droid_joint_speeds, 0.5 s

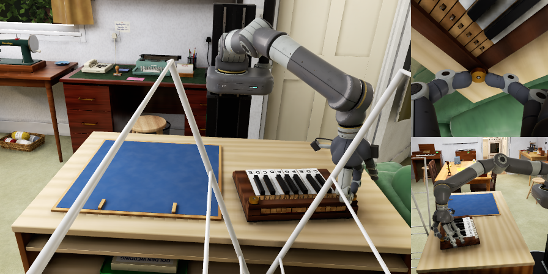R joints -5 72 42 45 -55 75 -133, 785 314 66, 8 20 -98, -81 58 5, 18, tips 0 -23 158, 30 117 163, 0 18 160, -30 115 165. Torso joints 787. Base. Camera 1553 -67 570, -91 -3 -42, -4 100 3

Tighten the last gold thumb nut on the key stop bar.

[-0.33, -0.27, -0.76, 0.27, 0.55, -0.41, 1.72, 0.98, 0.000, 0.006, -0.002, 0.000, -0.023, 0.015, 0.000, -0.008, -0.004, 0.000, -0.016, 0.011, 0.001, 0.000, 0.000, 0.000]
